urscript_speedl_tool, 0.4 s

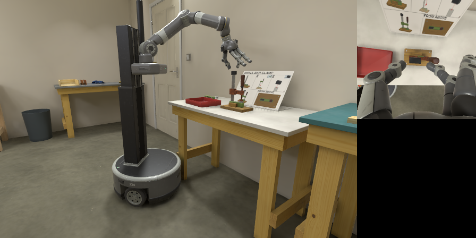R 382 -24 1392, 34 93 14, 55 -8 -83, 51, tips 0 -39 176, 30 116 164, 0 36 178, -30 116 164. Base. Camera 1043, 0 25 97, 100 1 0

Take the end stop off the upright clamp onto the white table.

speedl(in_tool([0.003, -0.007, 0.078, -0.02, 0.01, 0.03]), a=5)
rq_move(168)
set_thumb([0.000, 0.000, 0.000])
set_index([0.000, 0.008, -0.007])
set_middle([0.000, 0.000, 0.000])
set_ring([0.000, 0.008, -0.007])
set_base([0.000, 0.000, 0.000])
